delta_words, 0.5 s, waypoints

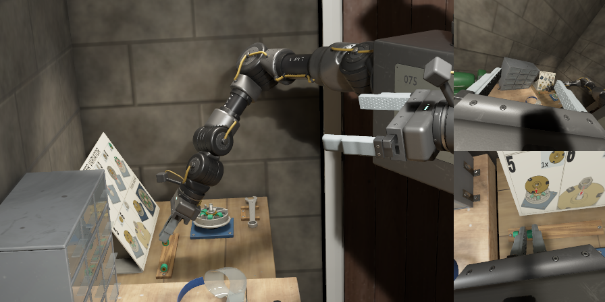R -206 778 1715, -56 83 -5, -9 0 100, 13. L 152 269 932, -83 7 56, 53 -22 82, 110. Base. Camera 865, -2 31 95, 100 6 0

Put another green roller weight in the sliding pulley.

R right 56 up 28 away 88 ccw 6 close 13 L right 1 B500500500
